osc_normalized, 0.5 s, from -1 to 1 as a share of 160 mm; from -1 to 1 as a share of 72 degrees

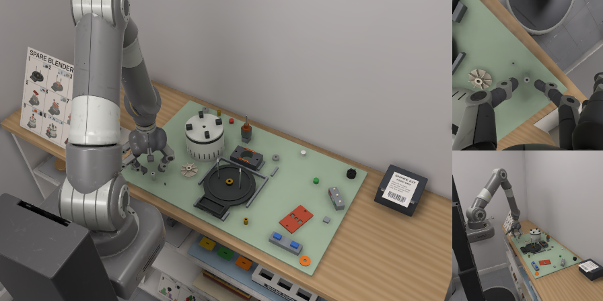R 436 159 72, -3 4 -100, -57 82 5, 32, tips 0 -31 176, 30 124 157, 0 24 178, -30 124 157. Base. Camera -338 -505 1197, 61 31 -73, 43 -90 -2

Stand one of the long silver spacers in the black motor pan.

[0.001, 0.002, -0.005, 0.001, 0.002, 0.002, 0.66, 0.000, 0.020, 0.001, 0.000, 0.001, 0.001, 0.000, 0.010, 0.003, 0.000, 0.001, 0.001, 0.000, 0.000, 0.000]
